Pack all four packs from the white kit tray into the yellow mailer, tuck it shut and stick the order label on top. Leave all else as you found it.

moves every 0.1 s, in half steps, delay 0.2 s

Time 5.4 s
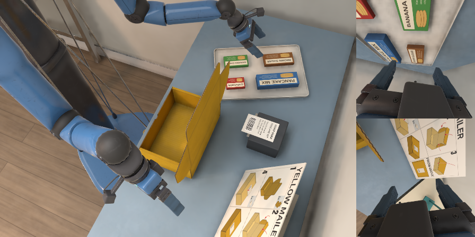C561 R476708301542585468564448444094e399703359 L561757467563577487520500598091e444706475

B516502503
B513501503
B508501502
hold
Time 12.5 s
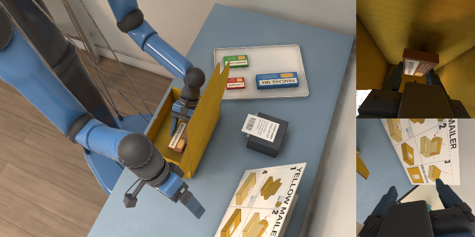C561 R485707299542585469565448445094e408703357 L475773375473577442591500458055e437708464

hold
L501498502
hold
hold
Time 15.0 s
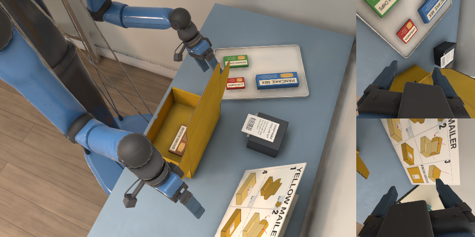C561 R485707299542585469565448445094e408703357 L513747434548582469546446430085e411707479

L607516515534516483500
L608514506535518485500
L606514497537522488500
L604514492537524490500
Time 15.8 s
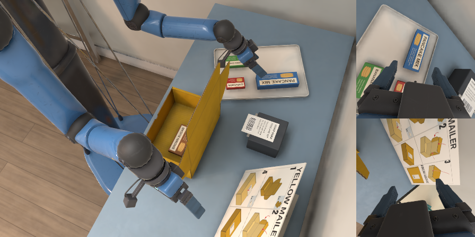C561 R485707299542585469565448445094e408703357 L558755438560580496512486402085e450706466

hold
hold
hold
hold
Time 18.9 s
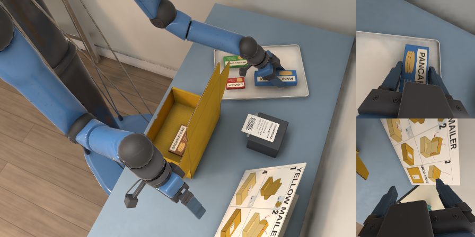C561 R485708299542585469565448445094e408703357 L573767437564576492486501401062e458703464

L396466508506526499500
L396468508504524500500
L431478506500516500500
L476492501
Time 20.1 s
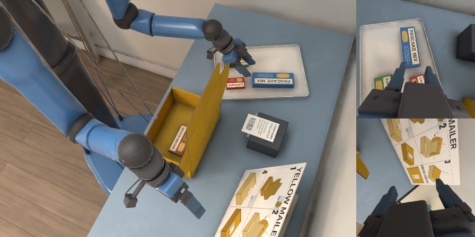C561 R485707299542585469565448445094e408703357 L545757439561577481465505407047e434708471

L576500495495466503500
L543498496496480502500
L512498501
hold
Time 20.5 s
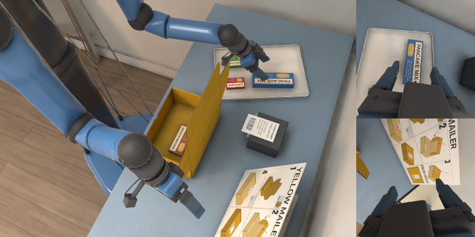C561 R485708299542585469565448445094e408703357 L562757438564577493489500401086e449706466

L496496502
hold
hold
L502502499
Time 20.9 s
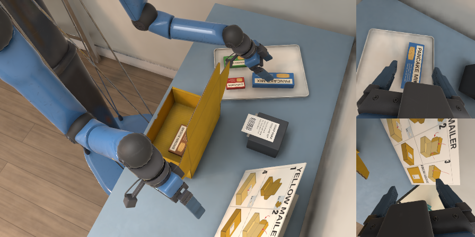C561 R485707299542585469565448445094e408703357 L562757438564577494491500400086e449706466

L502502499
hold
hold
hold
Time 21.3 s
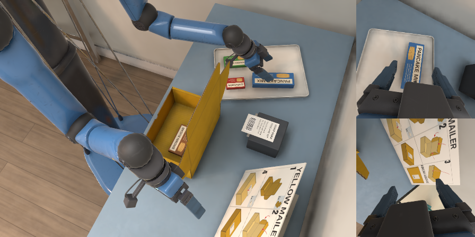C561 R485708299542585469565448445094e408703357 L563757438564577494490500400086e449706466

L515520499
L533544499
L539550498
L535548498500498500500
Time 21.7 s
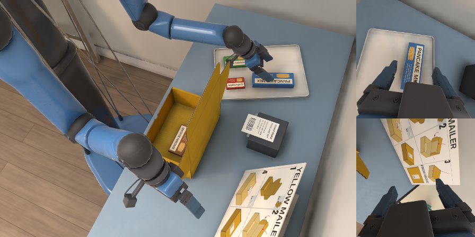C561 R485707299542585469565448445094e408703357 L565760438564577494490500400086e453705465

L528542497
L520536499
L515532499
L513528498
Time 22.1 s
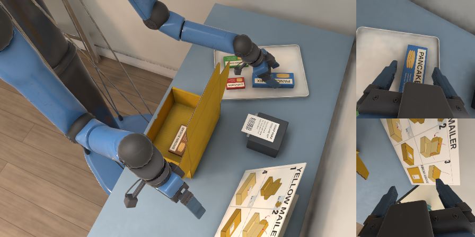C561 R485708299542585469565448445094e408703357 L572770437564577494491500400086e460702463

L508518498
hold
hold
L498498501500500500461
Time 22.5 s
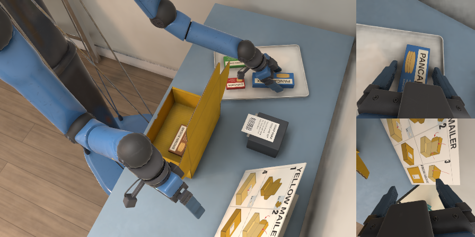C561 R485707299542585469565448445094e408703357 L575776437564577494491500400086e467699461

hold
hold
hold
hold
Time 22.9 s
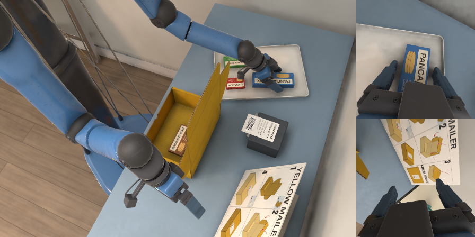C561 R485707299542585469565448445094e408703357 L574776437564577494491500400086e466699461

hold
L500500500
hold
hold
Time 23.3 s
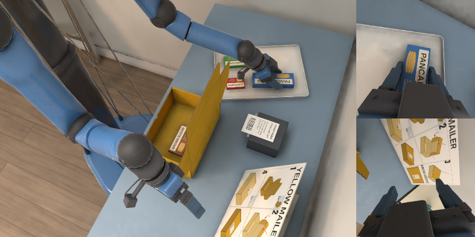C561 R485707299542585469565448445094e408703357 L574776437564577494491500400061e466699462

hold
L487468500502504499500
L466438499504508498500
L436436499504514500500
L412448500507518501500
L398460503508522503500
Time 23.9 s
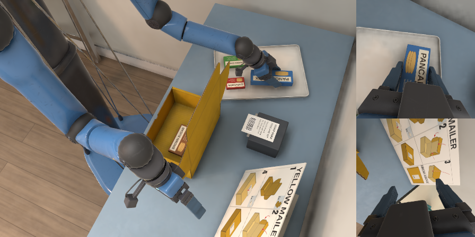C561 R485708299542585469565448445094e408703357 L569768437564577493487502401061e455704465

L395470506507522505500
L397474510507522505500
L399472513507522505500
L398470511505522506500
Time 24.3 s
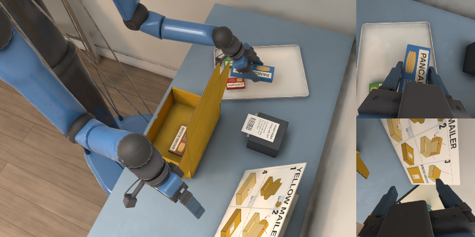C561 R485707299542585469565448445094e408703357 L547759438560579488471507404061e433708471

L396468508503524505500
L397464496500526504500
L399462482500530504500
L404466461497536504500
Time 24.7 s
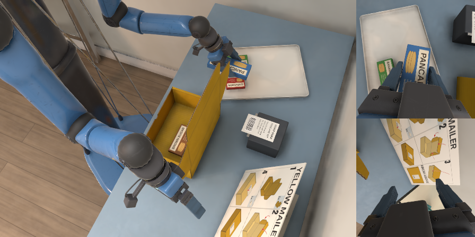C561 R485707299542585469565448445094e408703357 L524753440554582480455508411061e414707478

L413470443497542504500
L424476431497544504500
L436484423495546503500
L446494415495546503500
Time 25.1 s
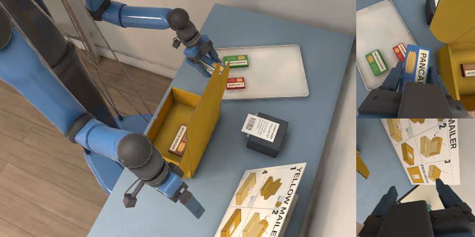C561 R485707299542585469565448445094e408703357 L504745430544583466431507427061e405705484

L452498410496546502500
L456502405496546502500
L461504401495546503500
L462506398493544504500
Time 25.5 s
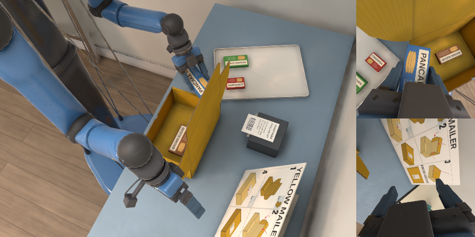C561 R485707299542585469565448445094e408703357 L493744414531582452413504451061e409705486

L462506398493544504500
L457502398494546501500
L456500401494544501500
L455506406492542502500
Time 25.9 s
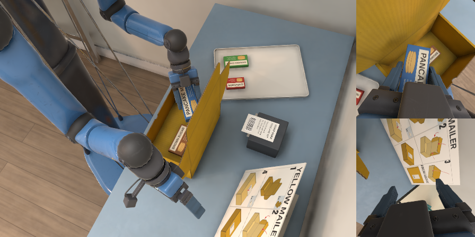C561 R485707299542585469565448445094e408703357 L485746392511581442402501482061e420708481

L457512416490538503500
L472508449494524501500
L491502482
hold
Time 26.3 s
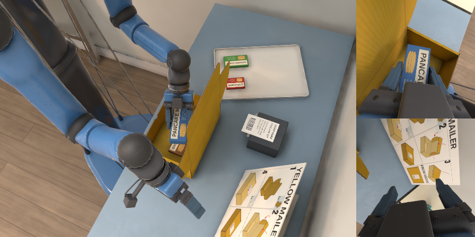C561 R485707299542585469565448445094e408703357 L475748371490577437401500516061e431708470

hold
hold
L500498500
hold
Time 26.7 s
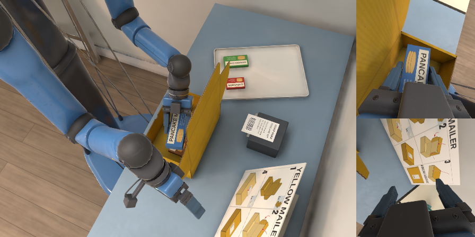C561 R485707299542585469565448445094e408703357 L474748370489577437402500517061e431708470

L500496500
hold
hold
L498500501
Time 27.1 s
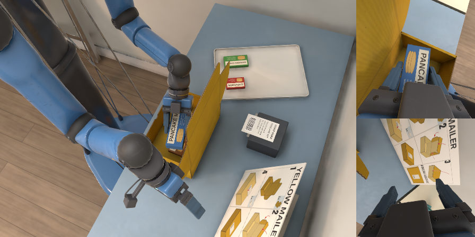C561 R485707299542585469565448445094e408703357 L474748370489577437402500517061e431708470

hold
L500520500
L500556500
L500580500
L499586503
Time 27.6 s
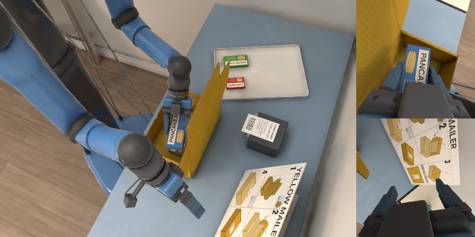C561 R485707299542585469565448445094e408703357 L474754370489577437402500517061e431708470

L499576503500500500500
L501554502
L501530502500500500515
L498512501
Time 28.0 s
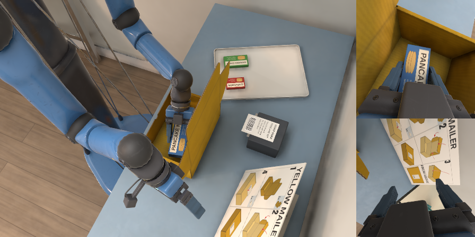C561 R485707299542585469565448445094e408703357 L474769370489577437402500518061e432708469

L498502501
hold
hold
hold
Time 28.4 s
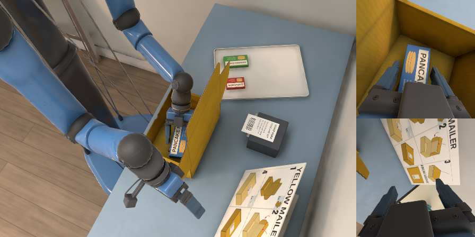C561 R485707299542585469565448445094e408703357 L474772370489576437402500518076e432708468

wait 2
L509458509498490501500
L520416521496478505500
L532410540492464506500
L542422560490452507503
L549438574494450505500
